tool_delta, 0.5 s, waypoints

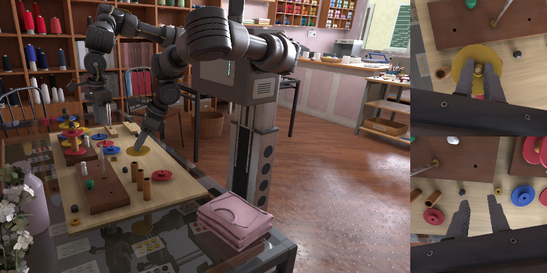R -371 333 987, 0 100 0, -75 0 67, 28. L -208 372 863, -46 89 -7, -15 0 99, 16. Base. Camera 548, 1 36 93, 100 -4 0

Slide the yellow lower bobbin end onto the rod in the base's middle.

R416628494500500509500 L617526528500501500484 B500500500
